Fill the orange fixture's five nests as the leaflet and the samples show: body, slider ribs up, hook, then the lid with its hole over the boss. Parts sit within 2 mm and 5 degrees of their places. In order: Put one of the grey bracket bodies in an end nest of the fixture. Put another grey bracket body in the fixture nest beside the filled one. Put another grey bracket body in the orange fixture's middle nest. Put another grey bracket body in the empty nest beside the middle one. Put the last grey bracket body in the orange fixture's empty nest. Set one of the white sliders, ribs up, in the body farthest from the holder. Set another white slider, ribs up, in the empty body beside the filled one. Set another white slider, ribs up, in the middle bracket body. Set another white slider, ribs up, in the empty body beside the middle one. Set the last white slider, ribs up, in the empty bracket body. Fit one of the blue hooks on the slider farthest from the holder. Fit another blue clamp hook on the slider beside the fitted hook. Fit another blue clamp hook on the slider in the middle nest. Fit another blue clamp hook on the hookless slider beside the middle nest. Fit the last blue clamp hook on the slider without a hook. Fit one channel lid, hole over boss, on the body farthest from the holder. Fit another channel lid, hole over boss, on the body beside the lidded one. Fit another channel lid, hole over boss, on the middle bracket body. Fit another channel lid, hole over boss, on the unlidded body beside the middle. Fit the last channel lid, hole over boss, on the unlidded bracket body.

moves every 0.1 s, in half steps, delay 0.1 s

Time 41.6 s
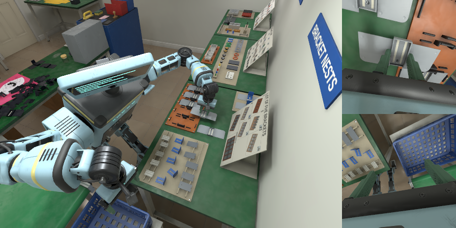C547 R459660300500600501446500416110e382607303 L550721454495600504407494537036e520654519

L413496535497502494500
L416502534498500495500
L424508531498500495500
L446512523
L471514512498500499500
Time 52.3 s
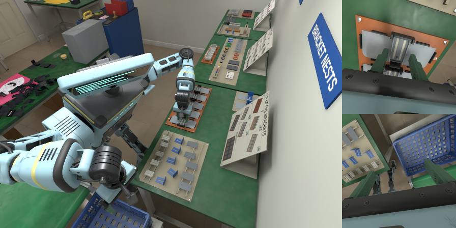C547 R459660300500600501446500416110e382607303 L516724441503600503405502532047e522653515

L479482475498464499500
L478490474500464500500
L476496473500464500500
L476500473500462500500
L478500474497464501500
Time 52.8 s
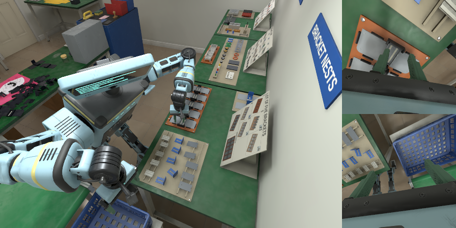C547 R459660300500600501446500416110e382607303 L510722434503600503400503499042e526650506

L478500474497464501500
L478500474500462500500
L476500473500462500500
L478500474498464499500
L478500474498464499500e510490460
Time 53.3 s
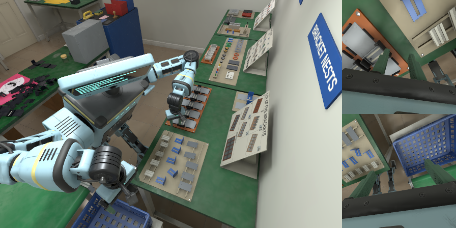C547 R459660300500600501446500416110e382607303 L503722426503600501406503465042e530649496

L478500474500464500500e510488460
L478500474499464502500
L476500473499462502500
L477496471498462499500
L478500474498464499500
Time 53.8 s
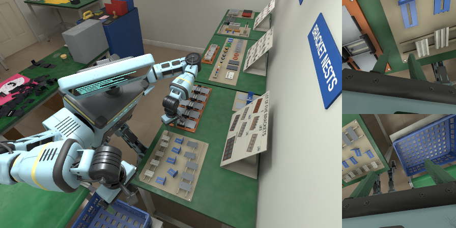C547 R459660300500600501446500416110e382607303 L497722420502600501422502438042e532647487

L478500474500464500500
L478500474500462500500
L478502474500464500500
L478502474498464499500e501492460
L479504475497466501500
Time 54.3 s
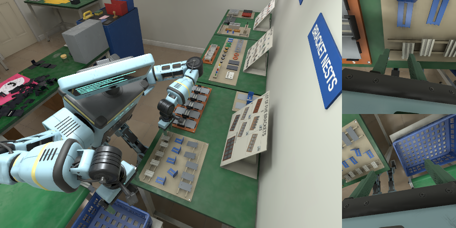C547 R459660300500600501446500416110e382607303 L490722412502600500451501413042e533647473

L485506481499476502500
L491508488500486500500
L496504495500492500500
hold
hold
